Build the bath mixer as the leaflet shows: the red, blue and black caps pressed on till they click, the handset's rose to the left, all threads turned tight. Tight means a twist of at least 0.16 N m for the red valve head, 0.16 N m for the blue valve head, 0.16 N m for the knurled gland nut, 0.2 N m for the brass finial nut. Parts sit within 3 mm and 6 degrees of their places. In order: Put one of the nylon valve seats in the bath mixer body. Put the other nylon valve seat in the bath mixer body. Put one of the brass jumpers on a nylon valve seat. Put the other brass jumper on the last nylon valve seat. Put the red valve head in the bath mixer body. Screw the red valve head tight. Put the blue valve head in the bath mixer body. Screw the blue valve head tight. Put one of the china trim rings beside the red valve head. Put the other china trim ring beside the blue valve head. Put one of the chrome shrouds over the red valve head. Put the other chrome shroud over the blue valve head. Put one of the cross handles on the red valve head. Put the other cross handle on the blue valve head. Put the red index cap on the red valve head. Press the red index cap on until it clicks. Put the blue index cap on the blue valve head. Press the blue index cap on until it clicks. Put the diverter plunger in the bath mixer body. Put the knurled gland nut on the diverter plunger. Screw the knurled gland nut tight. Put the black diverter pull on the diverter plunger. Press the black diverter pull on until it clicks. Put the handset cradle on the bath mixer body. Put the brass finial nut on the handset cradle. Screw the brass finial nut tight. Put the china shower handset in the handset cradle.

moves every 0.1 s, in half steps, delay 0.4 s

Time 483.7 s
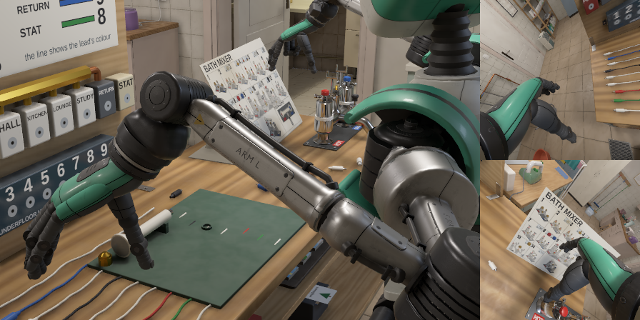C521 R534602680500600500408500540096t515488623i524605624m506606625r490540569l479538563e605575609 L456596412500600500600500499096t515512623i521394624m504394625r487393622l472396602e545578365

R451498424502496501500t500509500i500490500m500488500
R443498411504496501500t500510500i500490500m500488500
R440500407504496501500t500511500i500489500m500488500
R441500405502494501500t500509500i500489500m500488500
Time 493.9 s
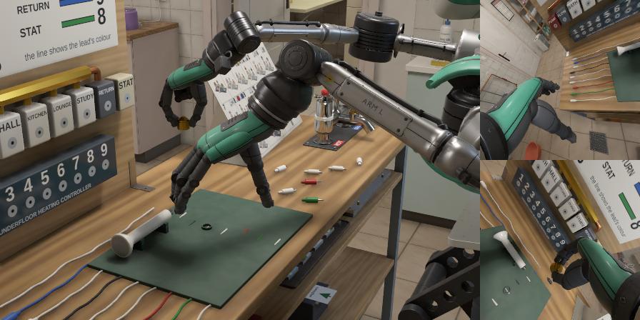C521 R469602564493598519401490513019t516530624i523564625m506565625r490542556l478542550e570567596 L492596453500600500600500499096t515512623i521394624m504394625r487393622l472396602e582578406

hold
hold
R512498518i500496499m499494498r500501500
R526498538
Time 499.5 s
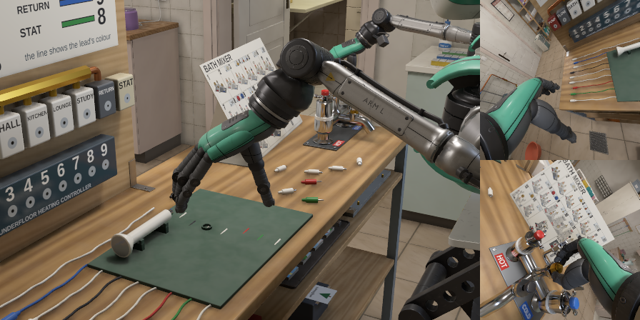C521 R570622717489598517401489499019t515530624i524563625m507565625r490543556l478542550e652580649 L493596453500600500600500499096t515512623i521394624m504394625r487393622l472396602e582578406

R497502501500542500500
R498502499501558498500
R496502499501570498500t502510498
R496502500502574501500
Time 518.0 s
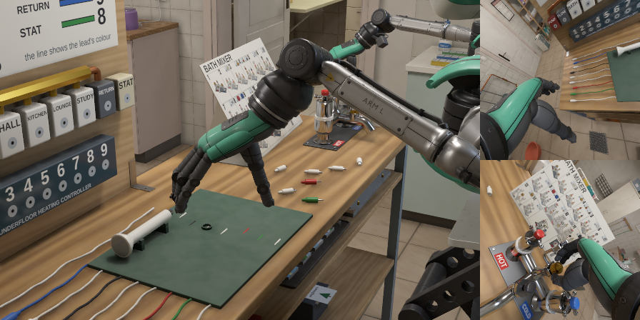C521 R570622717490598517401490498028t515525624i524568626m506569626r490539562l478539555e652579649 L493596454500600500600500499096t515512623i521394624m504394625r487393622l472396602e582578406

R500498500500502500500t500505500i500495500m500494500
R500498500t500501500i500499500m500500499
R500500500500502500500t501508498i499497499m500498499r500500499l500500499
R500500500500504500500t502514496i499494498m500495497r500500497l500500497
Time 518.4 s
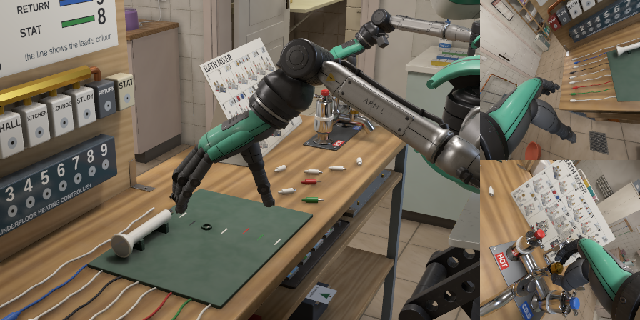C521 R570622717490598517401490498023t515527625i524565626m506566625r490540566l479539559e652579649 L493596453500600500600500499096t515512623i521394624m504394625r487393622l472396602e582578406

R500498500500512500500t502518494i499492497m500493497
R500498500500538500500t501514496i499494498m500494498r500500497l501500497
R499498497502564501500t501511497r500500497
R497498497502576501500t501512497r500500497l501501498
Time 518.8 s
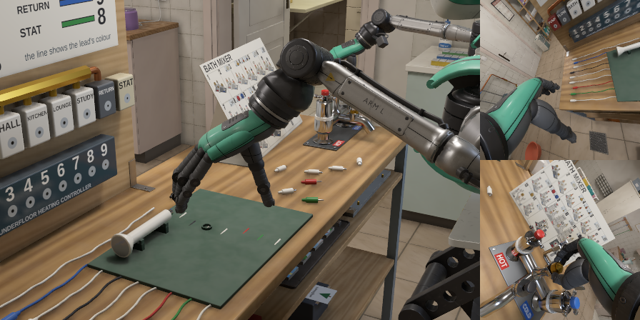C521 R570622717490598517401490502020t515529624i524563625m506565625r490540564l479539558e653579648 L493596453500600500600500499096t515512623i521394624m504394625r487393622l472396602e582578406

R496498499502580501500t502513496i499493498m499493498r500500497l500500498
R496498500500582500500t502515496i499492498m499491497r500500497l500500498
R496498500502588501500t502515496l500500498
R497496501504574501500r499501498l500501498e464494509
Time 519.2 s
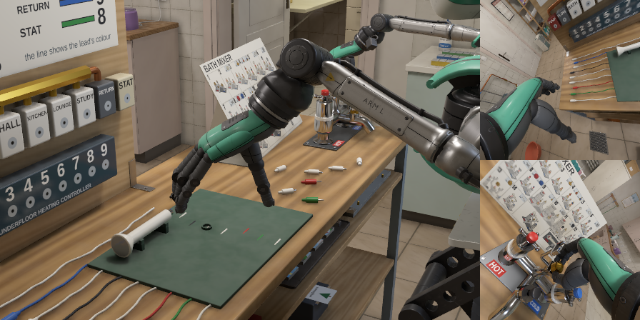C521 R570623716500598520412490546019t514530624i523563625m507565625r491540561l480540555e659578647 L493596453500600500600500499096t515512623i521394624m504394625r487393622l472396602e582578406

R499496502502540501500
Rt501512496i499494498r500501498l500501499
R502496501500502500500t501515495i499494498r500501499l500501499
Ri499493498m500491496
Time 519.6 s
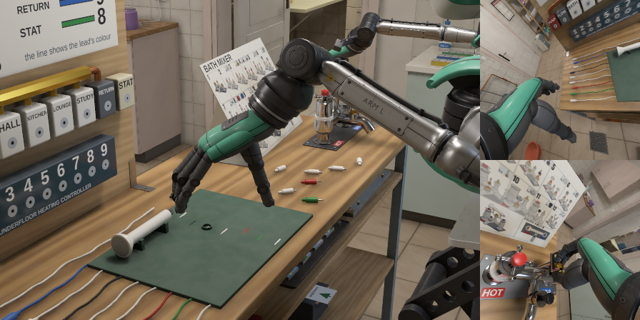C521 R569623716509598518449489585018t515531624i524562625m506565625r490540558l479540552e654578648 L492596454500600500600500499096t515512623i521394624m504394625r487393622l472396602e582578406

Rr500501499l500501499
Rt501509498i499496499m500495498
R503498499500496500500t500501500i499500500m500499500r500499500l500499500
R503498499500476500500t500499500i500501500m500501500r500499501l500499501
R505500498498442499500t500499500i500502500m499502500
R507502499498420499500t499498500i500502500m500502500
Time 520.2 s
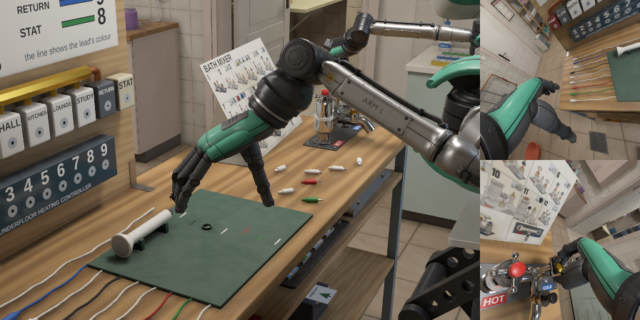C521 R569623717510598517451489586018t515530624i524562625m507565625r490542556l478542551e653578648 L493596454500600500600500499096t515512623i521394624m504394625r487393622l472396602e582578406

R506502500500418500500t499498500i500502500m500502500
R506500502499420502500i500501499m500502499
R504500501499422502500
R501500503499422502500
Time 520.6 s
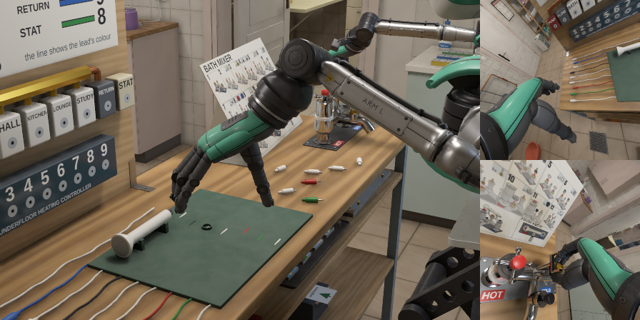C521 R570622716505598519428490569023t516528624i524565626m506567626r490541557l478541552e658578647 L493596453500600500600500499096t515512623i521394624m504394625r487393622l472396602e582578406

R499498502499442502500i500501500r500500501l501500501
R500498500499472502500t500499500m500500501r500500502l501499503
Ri500501501r500501504l500499503
Rt500499500m500499500r500500504l500499503
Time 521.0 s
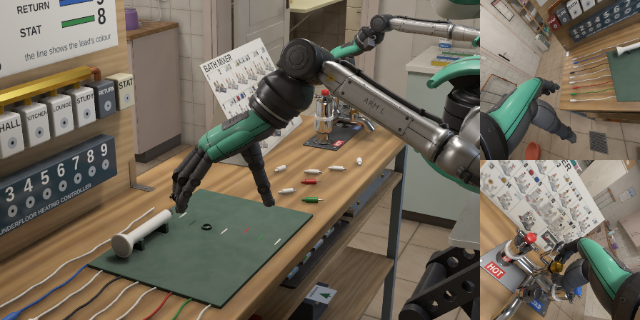C521 R571623717494598519402490518026t515527624i524567625m506569625r490541557l478541552e655579648 L493596453500600500600500499096t515512623i521394624m504394625r487393622l472396602e582578406

Rt500501500r500499506l500499504
Rt500505500i500494500m500495500l501499505
R498500499500502500500
Rt500505500i500495500m500495500
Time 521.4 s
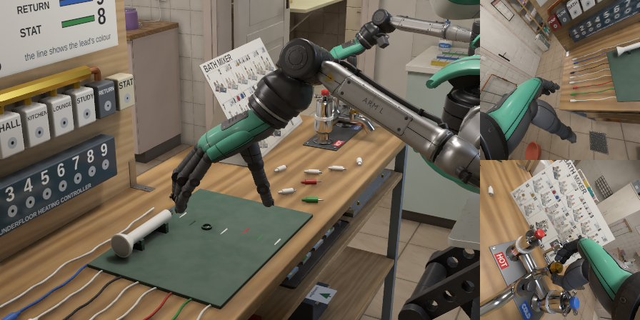C521 R570622717489598518401489498028t515526624i524568625m506569626r490541560l478540555e653579648 L493596453500600500600500499096t515512623i521394624m504394625r487393622l472396602e582578406

R500500500500502500500t501504499i499498499m500499499
R500500500500504500500t501511497i499495498m500497498r499501498l500501498
R498500499500506500500t502517495i498492497m500494497r500500497l500500497
R498500499499526497500t502517494i499491497m500493497r500500497l501500497
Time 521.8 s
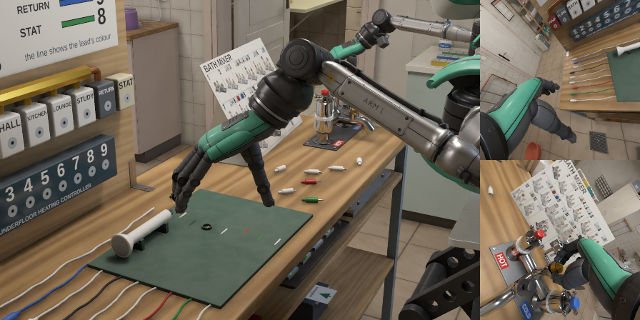C521 R570622717489598518401489499022t515528625i524564626m506565626r491540566l479539560e653579648 L493596453500600500600500499096t515512623i521394624m504394625r487393622l472396602e582578406

R497498497501556498500t503517495m500492498r500500497l501500497
R497498497502574501500i499491498r500500497
R495498496502578501500r500500497l500500498
R494498498500580500500m499492497r500500497l500500498
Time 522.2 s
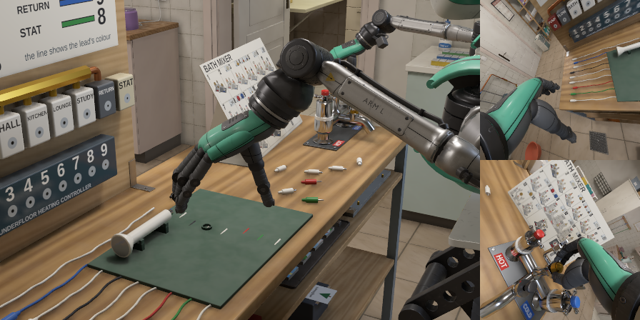C521 R570623717491598518401490504019t514530624i524563625m506564625r490540563l479539557e654579648 L493596454500600500600500499096t515512623i521394624m504394625r487393622l472396602e582578406

R494498498502586501500e478494506
R494496500502584501500i498491497r500501498l500501498
R496496499503554499500
R498496499503520499500
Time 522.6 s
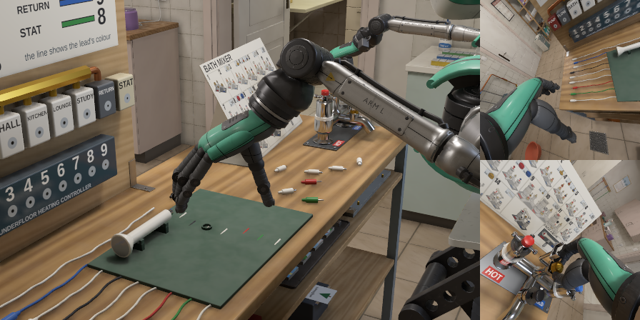C521 R570623717502598519416491554019t514530624i524563626m506565625r490540560l479539555e658578647 L493596453500600500600500499096t515512623i521394624m504394625r487393622l472396602e582578406

Rt504517495r499501499l500501499
hold
Rt503513497i499493498m500495498r500501499
R499496497500498500500t501504499i500498499m500498499r501500500
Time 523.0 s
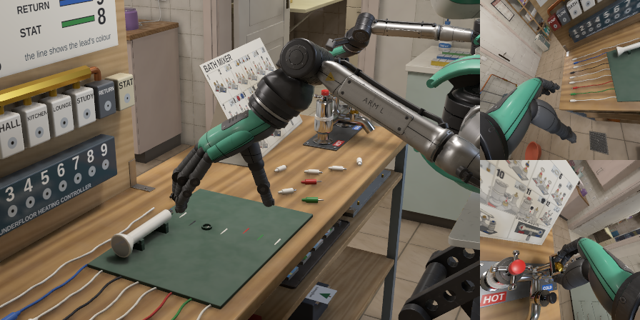C521 R570623717510598517451490586019t514530624i524563626m505564625r491541558l479540552e653578648 L492596454500600500600500499096t515512623i521394624m504394625r487393622l472396602e582578406

R499496497500488500500t500499500i500501500m500501500l500499501
R501498496498458499500t500499500i500501500m500501500r500499501
R505500498498426499500t500499500i500502500m500502500
R506502500498416499500t500498500i500503500m500502500
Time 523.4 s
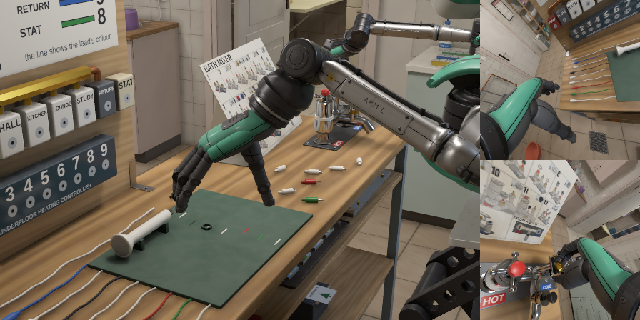C521 R570623717510598517451490586019t514530624i524563626m505564625r490541557l478541552e653578648 L493596454500600500600500499096t515512623i521394624m504394625r487393622l472396602e582578406

R506502500499420502500t500497500i500503500m500502500
R506500502499422502500i500503500r500500501
R507500505498420499500r500500502l501499502
R503500503497432501500t501499500r499501505l501498503
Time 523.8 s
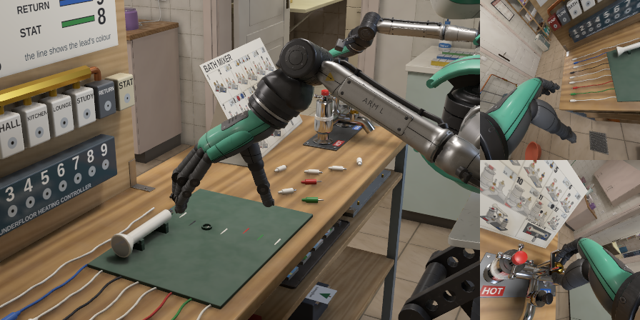C521 R570622716503598520418491556024t514528624i524566626m505567626r491540558l478540553e658578647 L493596453500600500600500499096t515512623i521394624m504394625r487393622l472396602e582578406

R500500500499462504500m501500499r499500504l500499505
Rl500500504
Rr500500502
Ri499500500r500500502
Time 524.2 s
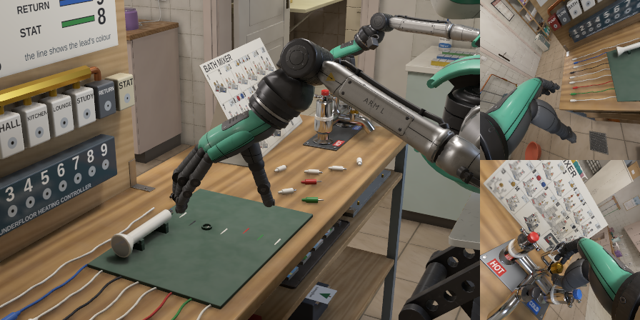C521 R570622717493598518401491509028t514525624i524569626m505569626r491540559l479539554e653579648 L493596453500600500600500499096t515512623i521394624m504394625r487393622l472396602e582578406

Rr500500502l500500501
Rr500500502
hold
R500502500
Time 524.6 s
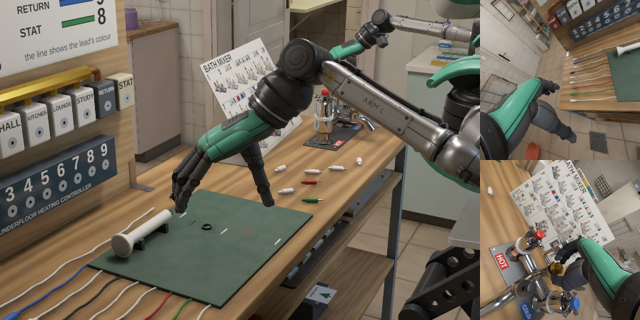C521 R570622717490598517401489499029t515525624i524569626m506569625r490541563l478539558e653579648 L493596453500600500600500499096t515512623i521394624m504394625r487393622l472396602e582578406

hold
R500500500
hold
Rt500502500i500498500m500499500l501500501
Rt500505500i500495500m500496500
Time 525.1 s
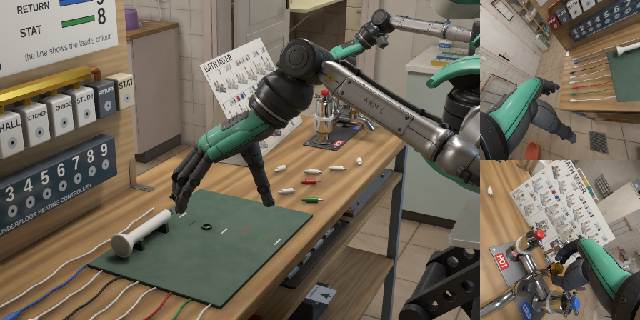C521 R570623717490598517401490499029t515525624i523569626m506569625r490541566l478539559e652579648 L493596453500600500600500499096t515512623i521394624m504394625r487393622l472396602e582578406

Ri500495500
Rt500505500i500495500m500496500
R500498500t500501500i500499500m500501500
R500498500501502498500t501506498i500497499m500498499l500501499
R500498500501508498500t501513496i499495498m500494498r500500497l500500498
R500498500500532500500i499494498l501500497
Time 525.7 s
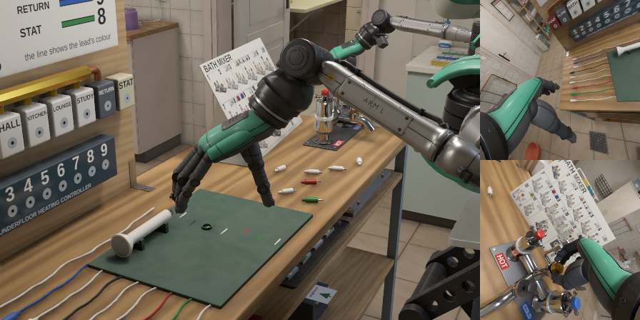C521 R570623717490598517401490499022t515528625i523564626m506566625r490541566l479539560e652579648 L493596453500600500600500499096t515512623i521394624m504394625r487393622l472396602e582578406

R498498499502560501500r500500497l501500497
R498498499502576501500r500500497
R498498499502578501500t501512497i499494498m499494498r500500497l501500498
R496498499502580501500t502514496i499493498m499492497r500500497l500500498e497490503
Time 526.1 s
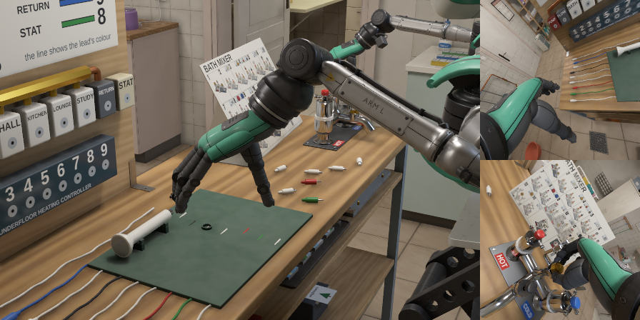C521 R570623717492598518401491505020t515530624i523563625m506565625r490541564l479539558e655579648 L493596454500600500600500499096t515512623i521394624m504394625r487393622l472396602e582578406

R496496499502586501500t502516496i499492498m500491497l500500498
R496494500502580501500r500501497l500501498
R497494501502548501500i499491497l500501498
Rt502515495r500501498
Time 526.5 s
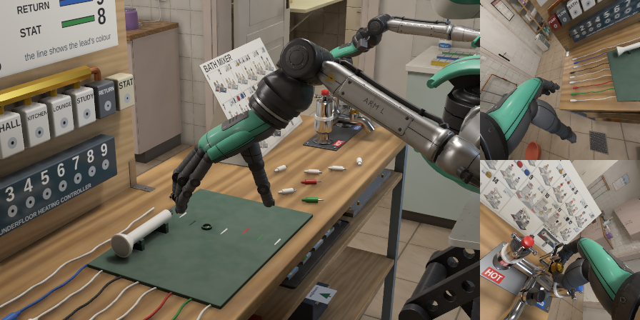C521 R570623717504598520422490562019t514530624i524563625m506565625r490540560l479539555e658578647 L493596453500600500600500499096t515512623i521394624m504394625r487393622l472396602e582578406

hold
Rt503516495i498493498r500501499l500501499
R501496498t502511497i499496499m500495498
R501496498500498500500t500503500i500499500m500499500r500499500l500500501
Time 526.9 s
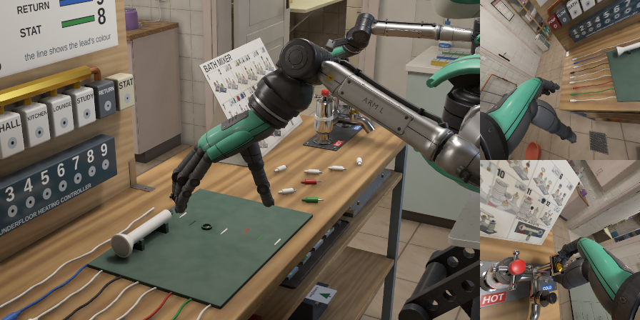C521 R570623717510598518450490586018t514530624i524562625m507565625r490541558l479540552e653577648 L492596454500600500600500499096t515512623i521394624m504394625r487393622l472396602e582578406

R501496498500484500500t499499500i500501500m500501500r500499501l500499501
R503498497499450497500t499499500m500501500
R505502498498424499500t500498500i500502500m500502500
R506502500498418499500t500498500i500503500m500502500
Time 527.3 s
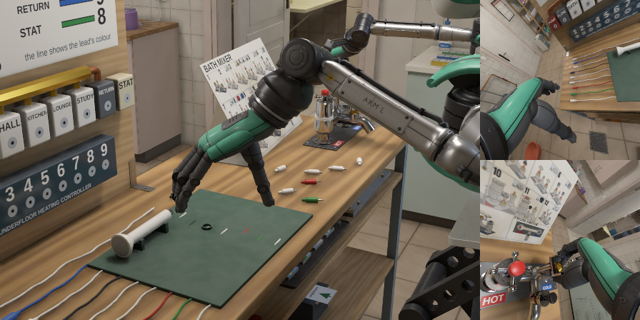C521 R570623717510598518449490586019t515530624i524563625m507565626r490542557l478541551e653577648 L493596454500600500600500499096t515512623i521394624m504394625r487393622l472396602e582578406

R506502502498420499500t500497500i500503500m500503500
R506502502497420501500t500497500m500501500
R503502503497420501500i500502500r500500502l501500501
R501500503499436502500l500500503
